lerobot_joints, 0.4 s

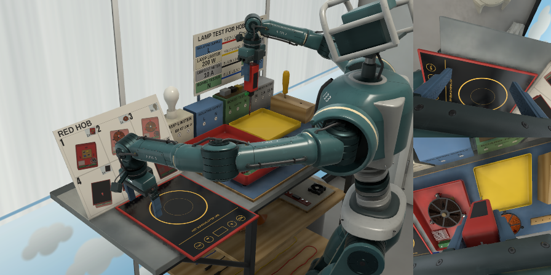R joints 97 58 -81 79 -89 105 41, 505 -397 273, 0 -1 -100, -34 -94 1, 42. L joints 92 45 -106 62 109 -79 -97, 558 339 122, -6 -17 -98, 94 -35 0, 110. Torso joints 457. Base. Camera -119 1390 986, 37 -81 -46, -91 -41 0
{"right_j1.pos": 96.6, "right_j2.pos": 58.3, "right_j3.pos": -81.4, "right_j4.pos": 79.4, "right_j5.pos": -89.5, "right_j6.pos": 105.0, "right_j7.pos": 41.2, "right_grip.pos": 38, "left_j1.pos": 92.4, "left_j2.pos": 45.4, "left_j3.pos": -106.2, "left_j4.pos": 62.3, "left_j5.pos": 109.0, "left_j6.pos": -78.8, "left_j7.pos": -96.6, "left_grip.pos": 100, "t1.pos": 456.6, "forward.pos": 0.0, "left.pos": 0.0, "turn_left.pos": 0.0}

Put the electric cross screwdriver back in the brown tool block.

{"right_j1.pos": 96.9, "right_j2.pos": 70.5, "right_j3.pos": -80.0, "right_j4.pos": 81.1, "right_j5.pos": -90.7, "right_j6.pos": 107.0, "right_j7.pos": 30.4, "right_grip.pos": 29, "left_j1.pos": 92.4, "left_j2.pos": 45.4, "left_j3.pos": -106.2, "left_j4.pos": 62.4, "left_j5.pos": 108.9, "left_j6.pos": -78.8, "left_j7.pos": -96.6, "left_grip.pos": 100, "t1.pos": 456.7, "forward.pos": 0.1, "left.pos": 0.0, "turn_left.pos": 0.0}
